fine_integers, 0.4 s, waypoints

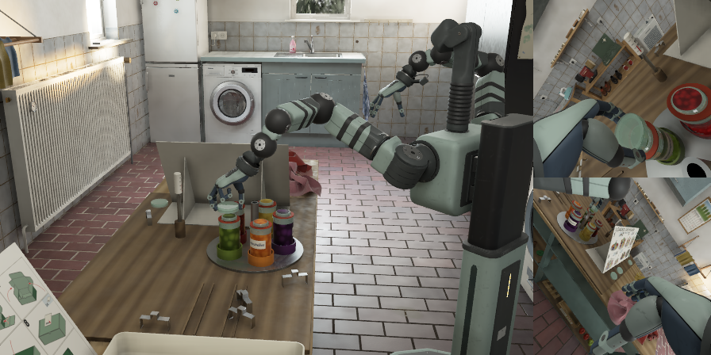R 353 -58 333, 0 -1 -100, 63 78 -1, 81, tips 13 -10 103, 18 89 104, 3 90 105, -11 90 102. L 350 616 168, 0 0 -100, -61 -79 0, 53, tips 13 -7 105, 20 -72 105, 5 -72 105, -8 -36 47. Base. Camera -816 1450 720, 73 -61 -31, -64 -77 0
35347,-5812,33284,-10529,-29576,97,8060,1254,-1038,10328,1774,8901,10426,331,8964,10527,-1054,8993,10217,34980,61579,16797,-29664,10187,-4,5317,1268,-659,10451,1968,-7246,10532,488,-7225,10493,-833,-3570,4670,0,0,0

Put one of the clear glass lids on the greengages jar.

35294,-5825,33303,-10530,-29581,84,8060,1251,-1032,10330,1776,8896,10428,329,8961,10529,-1056,8988,10219,34795,61505,16464,-29693,10181,11,3869,1349,-1890,10438,1896,-6581,10528,496,-6593,10410,-829,-3527,4704,1,11,2
